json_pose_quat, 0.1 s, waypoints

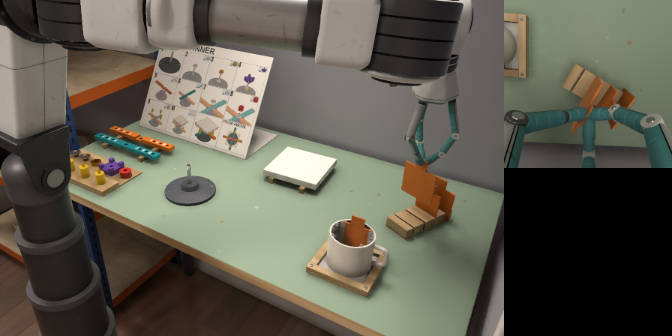R 560 -525 180, 7 -3 -100, 93 -35 7, 0, tips 0 -6 198, 3 4 199, -4 4 198. Base. Camera -327 -722 651, 70 51 -51, 59 -81 0
{"arm": {"position": [0.560, -0.525, 0.180], "rotation": [0.029, 0.823, 0.567, 0.020], "gripper": 0.000, "thumb": [0.000, -0.006, 0.198], "index": [0.003, 0.004, 0.199], "middle": [-0.004, 0.004, 0.198]}, "base": [0.000, 0.000, 0.000]}

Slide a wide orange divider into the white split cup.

{"arm": {"position": [0.508, -0.509, 0.222], "rotation": [0.022, 0.789, 0.613, 0.015], "gripper": 0.032, "thumb": [0.000, 0.015, 0.189], "index": [-0.023, -0.014, 0.183], "middle": [0.022, -0.013, 0.183]}}
